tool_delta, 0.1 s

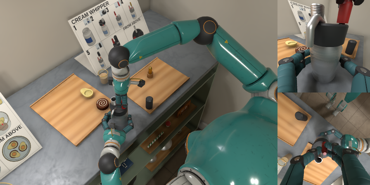R -65 790 591, 0 100 0, -6 0 -100, 5, tips 0 -12 145, 12 10 146, -12 10 146. L -90 908 596, 10 19 98, 99 0 -10, 65, tips 0 44 145, 12 -38 146, -12 -38 146. Base. Camera 963, 0 78 63, 100 1 0

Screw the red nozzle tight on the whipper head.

R500500499500500523495t500503499i500498499m500498499 L499500500500500500485t500472495i500522495m500523495 B500500500
